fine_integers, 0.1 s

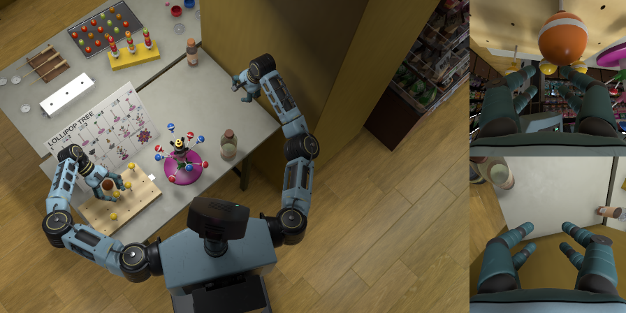R 641 -236 271, 17 22 -96, 90 36 24, 40, tips 18 -28 131, 19 28 131, -19 27 131, -19 -28 131. L 409 305 120, -52 -50 -69, 69 -73 0, 35, tips 18 26 131, 19 -26 131, -19 -25 131, -19 25 131. Base. Camera -233 55 1897, 36 -11 -93, -24 -97 3
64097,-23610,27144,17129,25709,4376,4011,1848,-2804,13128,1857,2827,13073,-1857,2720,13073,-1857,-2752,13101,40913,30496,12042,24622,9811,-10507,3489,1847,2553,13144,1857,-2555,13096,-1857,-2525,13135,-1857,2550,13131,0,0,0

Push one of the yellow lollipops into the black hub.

64116,-23589,27137,17133,25711,4384,4030,1812,-2885,13074,1857,2814,13067,-1857,2674,13101,-1857,-2735,13109,40629,30173,11017,24617,9812,-10476,1881,1847,1854,13144,1857,-1955,13096,-1857,-1925,13135,-1857,1950,13130,-5,-1,0
